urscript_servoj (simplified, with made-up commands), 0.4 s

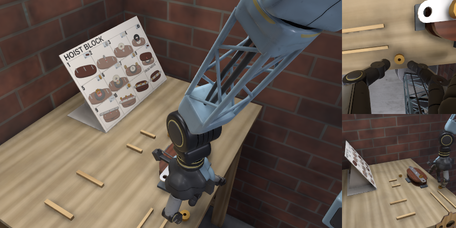R joints -72 42 -36 129 59 27 71, 431 328 49, 1 0 -100, 12 -99 0, 38, tips 0 -32 176, 30 124 157, 0 29 178, -30 125 157. Torso joints 620. Camera 160 645 688, 56 -54 -63, -68 -73 2
servoj([-1.2590, 0.7379, -0.6220, 2.2438, 1.0350, 0.4677, 1.2386])
rq_move(191)
set_thumb([0.000, -0.032, 0.176])
set_index([0.030, 0.124, 0.157])
set_middle([0.000, 0.029, 0.178])
set_ring([-0.030, 0.125, 0.157])
set_torso([0.620])

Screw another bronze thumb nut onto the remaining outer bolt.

servoj([-1.2215, 0.7599, -0.5761, 2.2415, 1.0761, 0.4366, 1.1972])
rq_move(190)
set_thumb([0.000, -0.033, 0.176])
set_index([0.030, 0.125, 0.157])
